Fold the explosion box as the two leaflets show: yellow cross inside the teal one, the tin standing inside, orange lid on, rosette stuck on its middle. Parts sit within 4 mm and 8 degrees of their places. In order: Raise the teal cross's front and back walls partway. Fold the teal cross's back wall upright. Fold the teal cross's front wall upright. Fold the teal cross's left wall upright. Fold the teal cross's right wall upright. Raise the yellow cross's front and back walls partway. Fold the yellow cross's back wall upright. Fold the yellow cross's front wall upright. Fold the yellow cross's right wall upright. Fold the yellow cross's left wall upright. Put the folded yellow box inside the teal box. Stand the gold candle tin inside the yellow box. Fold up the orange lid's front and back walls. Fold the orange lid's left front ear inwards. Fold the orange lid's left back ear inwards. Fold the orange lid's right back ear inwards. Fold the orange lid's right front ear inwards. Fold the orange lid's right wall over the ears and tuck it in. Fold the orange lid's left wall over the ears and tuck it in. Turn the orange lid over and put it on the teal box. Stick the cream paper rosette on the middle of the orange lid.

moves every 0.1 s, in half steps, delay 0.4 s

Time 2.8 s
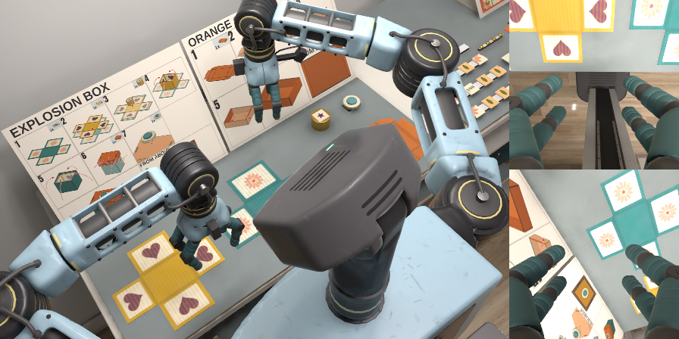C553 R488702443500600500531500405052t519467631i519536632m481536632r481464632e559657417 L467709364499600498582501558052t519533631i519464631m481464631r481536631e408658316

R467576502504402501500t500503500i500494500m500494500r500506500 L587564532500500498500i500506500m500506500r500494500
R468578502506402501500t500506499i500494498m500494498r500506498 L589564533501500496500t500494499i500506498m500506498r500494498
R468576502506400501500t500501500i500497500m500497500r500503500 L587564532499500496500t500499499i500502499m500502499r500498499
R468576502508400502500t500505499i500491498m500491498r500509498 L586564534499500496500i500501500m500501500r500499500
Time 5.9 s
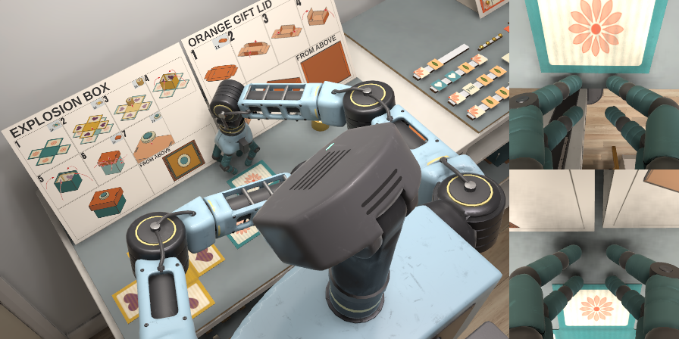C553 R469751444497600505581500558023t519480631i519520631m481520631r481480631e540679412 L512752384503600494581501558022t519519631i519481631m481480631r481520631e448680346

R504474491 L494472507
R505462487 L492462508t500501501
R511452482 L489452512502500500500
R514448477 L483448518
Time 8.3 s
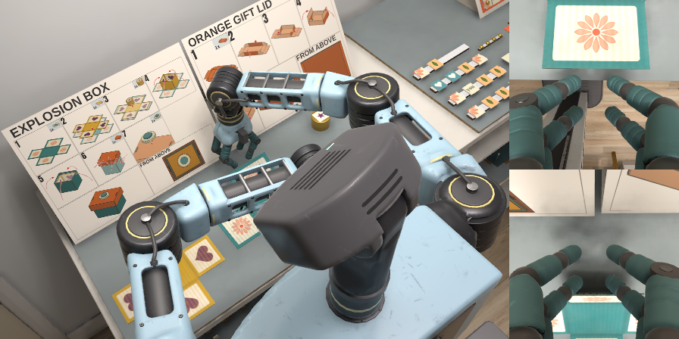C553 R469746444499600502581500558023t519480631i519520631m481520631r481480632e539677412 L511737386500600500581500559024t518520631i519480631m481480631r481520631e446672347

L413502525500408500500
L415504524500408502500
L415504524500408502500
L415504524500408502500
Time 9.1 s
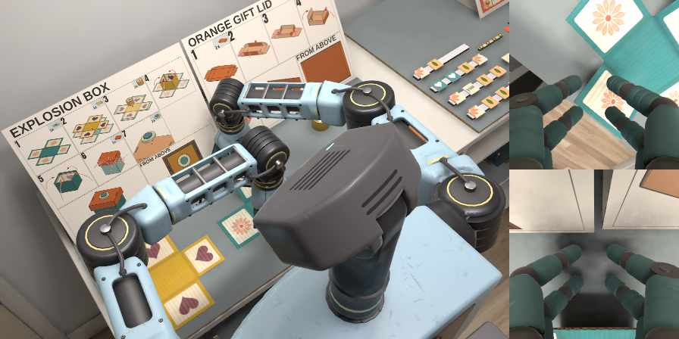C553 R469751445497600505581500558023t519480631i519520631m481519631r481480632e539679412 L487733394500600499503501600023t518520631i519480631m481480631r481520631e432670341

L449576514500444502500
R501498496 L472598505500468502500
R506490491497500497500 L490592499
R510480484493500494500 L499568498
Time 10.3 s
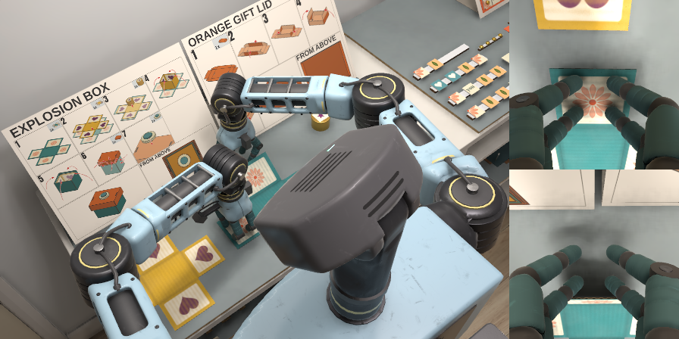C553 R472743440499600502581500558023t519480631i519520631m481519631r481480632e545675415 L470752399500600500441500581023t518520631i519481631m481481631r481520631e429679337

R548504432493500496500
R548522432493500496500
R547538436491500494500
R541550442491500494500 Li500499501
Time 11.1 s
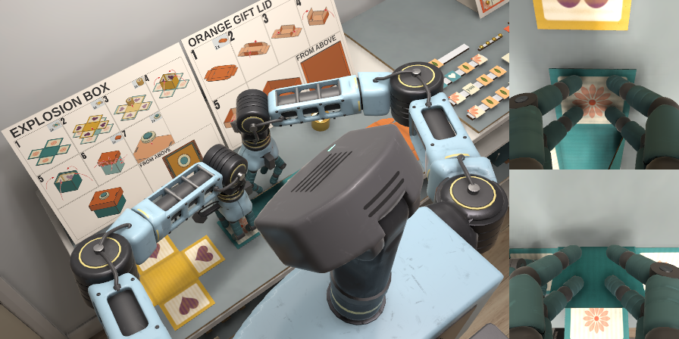C553 R486743421502600498581500558023t519480631i519520631m481519631r481481631e561675417 L470752399500600500441500581023t519519631i519481631m481481631r481520631e429679337

R500508498 Li500498501
Rr500500501
hold
hold
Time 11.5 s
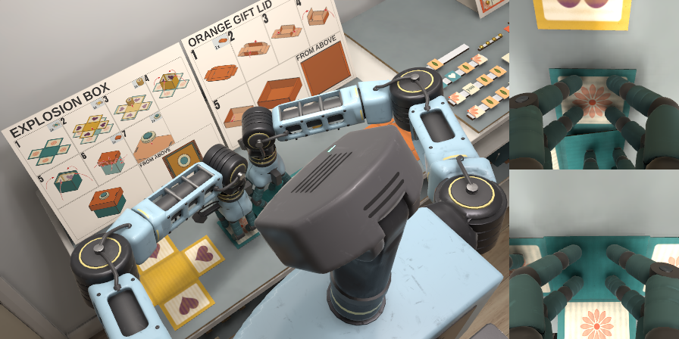C553 R489750417505600494581500558023t519480631i519520631m481520631r481481631e560677417 L470752399500600500441500581022t519519631i519481631m481481631r481520631e429679337

Rm500500501r500499501
Lr500499500
Lt499500501m500498501
Li500497501
hold
hold
hold
Rr500498501
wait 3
Lt500501500i500497501
hold
Lr500501500
hold
Lm500498501
Lt500501501
Li500496501
hold
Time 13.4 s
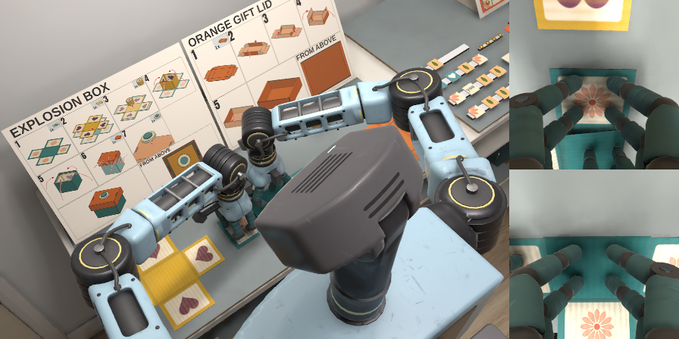C553 R489750417505600494581500558023t519480631i519520631m481520631r481481631e560677417 L470752399500600499441500581023t519519631i519481631m481481631r481520631e429679337

Rr500497501
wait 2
R500500498
R500468498505500503500
R500430498507500506500 Lm500497501
R500398498511500507500r500499500
R504392493509500506500r500501500
R523422467
R545458437500500500500r500502500 Lt499502500
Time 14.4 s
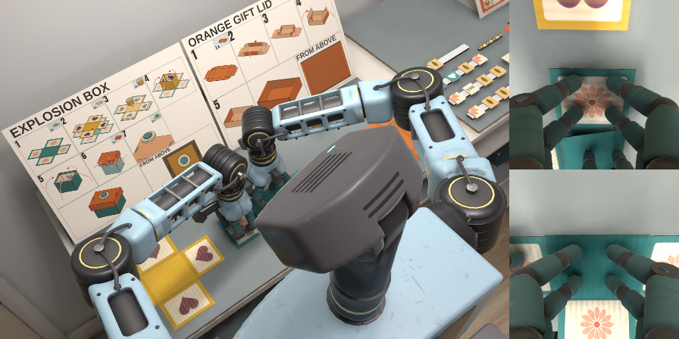C553 R489746417503600495581500558023t519480631i519520631m481520632r481479632e562675417 L470752399500600499441500581023t519519631i519480631m481480631r481520631e429679337

R561488412
R568498404495500495500
R571502400
R571504400495500495500e541498494 Lt500502501
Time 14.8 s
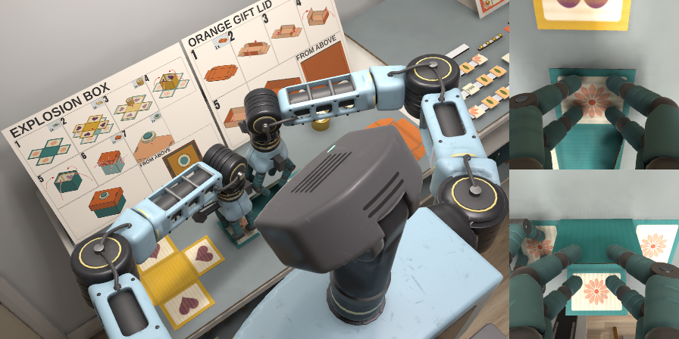C553 R492732413500600500581500558023t519480631i519520631m481520632r481480632e568670418 L470752399500600499441500581023t519519631i519480631m481480631r481520631e429679337

R571504398495500497500
R568508402493500496500 Lr500499500
R555532421
R539562446 Lt501502501i500497502r500499501
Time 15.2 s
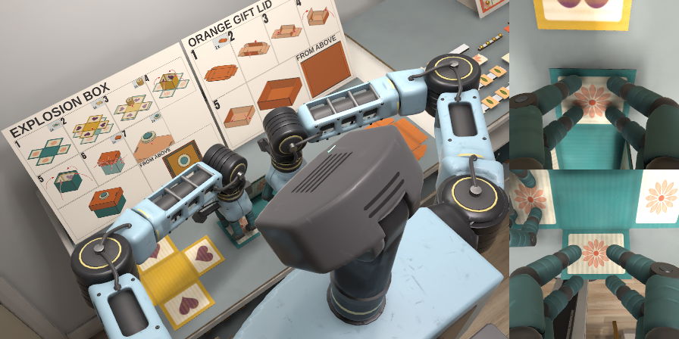C553 R503732397502600498581500558023t519480631i519520631m481520632r481480632e576670417 L470752399500600499441501581023t518520631i519480631m481480631r481520631e429679337

R520592472497500497500
R506600491
R495570505504500501500
R488524514507498504500 Li500497501
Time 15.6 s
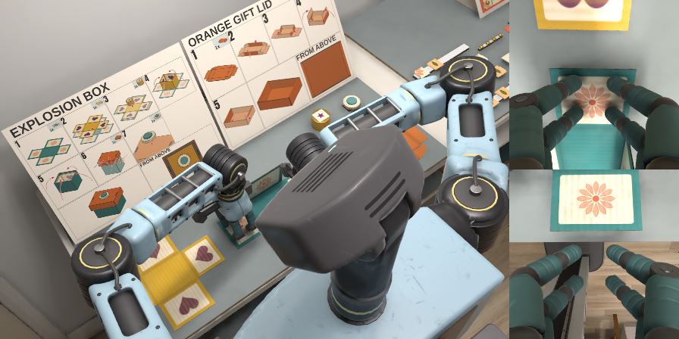C553 R513736384503600496581500558023t519480631i519520631m481520632r481480632e581672416 L470752399500600499441500581023t518520631i519480631m481481631r481520631e429679337

R485486519507500506500 Lm500498501
R484466521
R481460526 Lt500501500
R476458531502500500500e490476506
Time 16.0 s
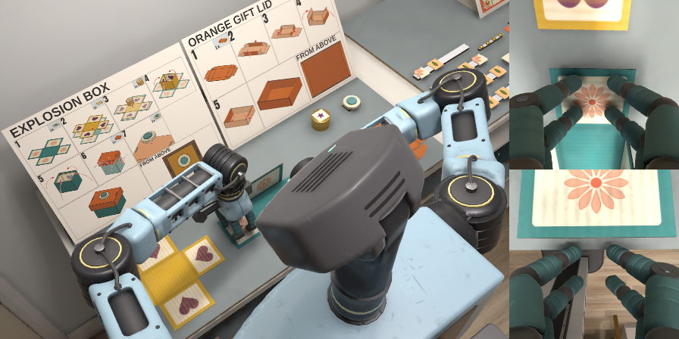C553 R513749384503600497581500558023t519480631i519520631m481520632r481480632e579677415 L470752399500600499441500581024t519520631i519480631m481480631r481519631e429679337

R469458542e482476506
R463462548e480474507 Lr500501500
R457474557502500500500e476486506
R453488562503500503500e472490505
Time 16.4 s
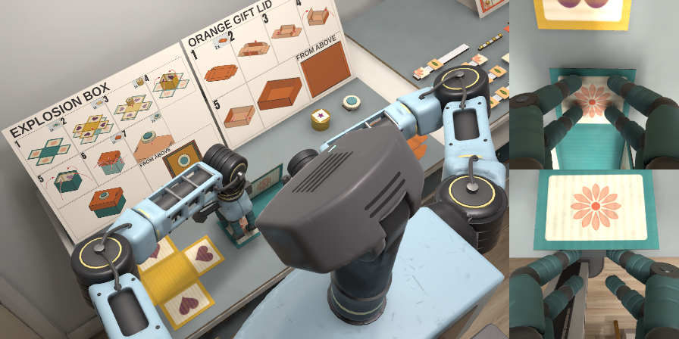C553 R510743388501600498581500558023t519480631i519520631m481520632r481480632e579675416 L470752399500600499441500581024t519520631i519480631m481480631r481519631e429679337

R452506566e468502504 Lt500500501
R452520566505500503500m500500499r500500499
R455536563507500506500
R459550556511500507500 Lt500499500i500497500
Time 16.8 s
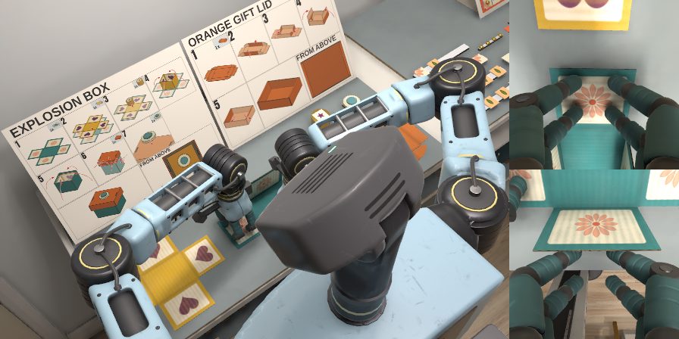C553 R503738397501600499581500558023t519480631i519520631m481520632r481480632e576672417 L470752399500600499441500581024t519521631i519480631m481480631r481520631e429679337

R472558538511500507500 Lm500499500
R482558522
R492544508 Lt499500500
R498524501503500503500
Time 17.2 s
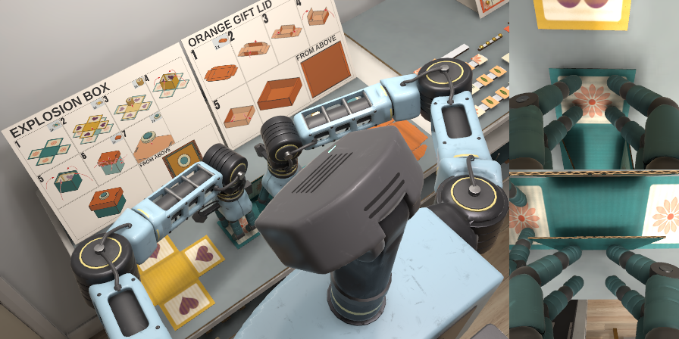C553 R496743408499600502581500558023t519480631i519520631m481520631r481481631e570673417 L470752399500600499441500581024t519520632i519480631m481480631r481520631e429679337

Li500499501
hold
Lt500499500
Ri500499500 Lr500499500
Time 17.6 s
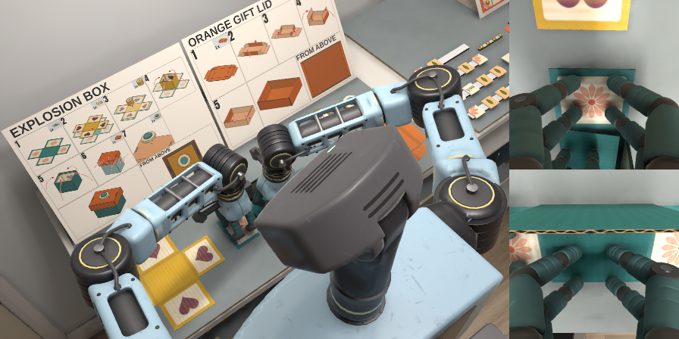C553 R493750411497600505581500558023t518481631i519520631m481520631r481481631e568676417 L470752399500600500441500581024t519520631i519479631m481480631r481520631e429679337

Rt500499500
Li500499501
Lm500500501
hold
hold
Li500500501
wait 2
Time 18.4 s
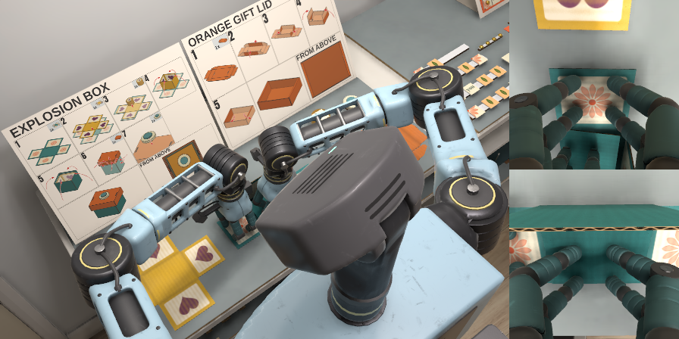C553 R493750411496600506581500558023t518480631i519520631m481520631r481481631e569676417 L470752399500600499441500581024t518520631i519480631m481480631r481520631e429679337

hold
Li500499500r500498500
hold
Lt500498500
Lt500498499m500499500
hold
Li500501500
Lt500501500
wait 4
Rt501500501
hold
R500498500
R500468500495500497500
R500430500493500494500t500499500
R498400500491500494500 Lr500498500
R500392500491504494500
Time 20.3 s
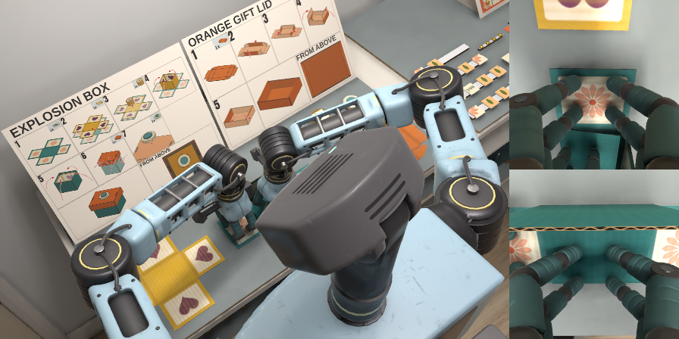C553 R493750411496600506581500558023t519481631i519520631m481520631r481481631e569676417 L470752399500600500441500581023t518519631i519480631m481480631r481520631e429679337

R507420506493530494500
R513454514495560497500i500501500
R517482521497584497500e513492499 Li500502501
R521494524498594500500e517492498
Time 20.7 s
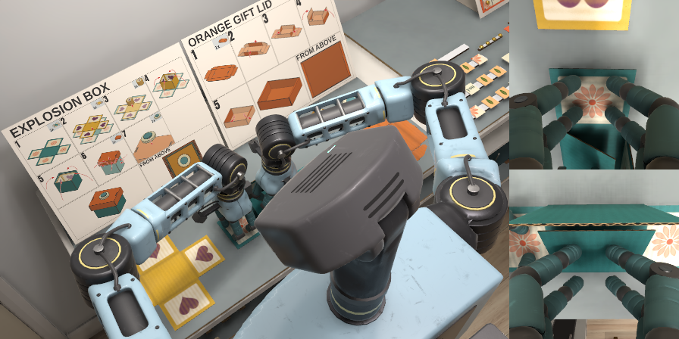C553 R493739411498600503581500558023t519480631i519519631m481520631r481481631e569672418 L470752399500600500441500581023t518519631i519480631m481480631r481520631e429679337

R521498524500596500500 Lm500500501
R521498524500596500500
R521498524500596498500
R521498524500596498500
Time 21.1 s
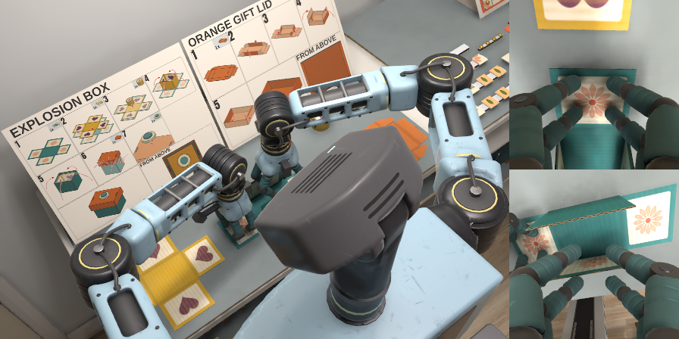C553 R495731413500600500596500528024t519480631i519520631m481520631r481481631e572669418 L470752399500600499441500581023t518519631i519480631m481480631r481520631e429679337

R520498526500596498500
R518502525500594500500 Li500501500
R519522523500586500500
R518550519500572500500 Lr500497500
